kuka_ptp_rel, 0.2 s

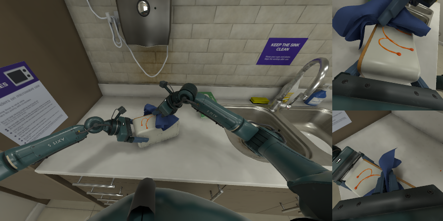R joints 53 29 -51 103 -121 68 2, 534 -24 134, 41 57 -71, 81 -58 0, 9. L joints 57 47 -74 101 -80 37 -42, 478 47 64, 19 -80 -57, -97 -23 0, 100. Torso joints 457. Base. Head -9 40. Camera 113 -13 495, 76 -11 -64, -15 -99 0

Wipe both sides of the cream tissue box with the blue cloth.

R: PTP_REL {A1 -1.46, A2 -1.28, A3 -1.95, A4 6.81, A5 -5.04, A6 2.35, A7 7.43}
R: GRIP(6.6)
L: PTP_REL {A1 -0.01, A2 -0.14, A3 0.02, A4 -0.24, A5 0.10, A6 0.09, A7 -0.13}
L: GRIP(93.5)
